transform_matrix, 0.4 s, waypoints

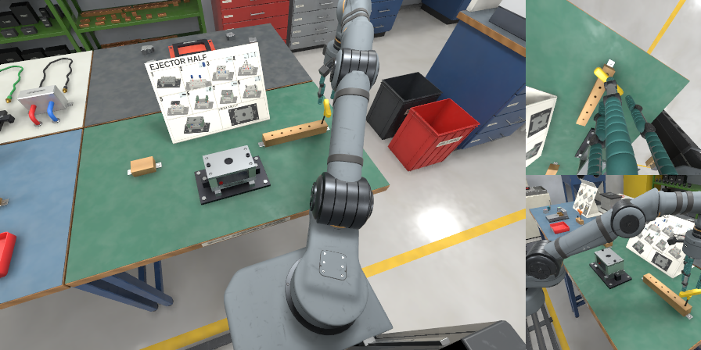R 633 -316 168, 1 -1 -100, -33 -94 1, 51. Base. Camera 9 146 748, 54 -18 -82, -31 -95 0
matrix: 0.944 -0.330 0.009 0.633 -0.330 -0.944 -0.008 -0.316 0.011 0.005 -1.000 0.168; gripper: 0.051
base: 0.000 0.000 0.000

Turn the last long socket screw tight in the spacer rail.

matrix: 0.943 -0.331 0.008 0.645 -0.331 -0.943 -0.011 -0.329 0.012 0.008 -1.000 0.122
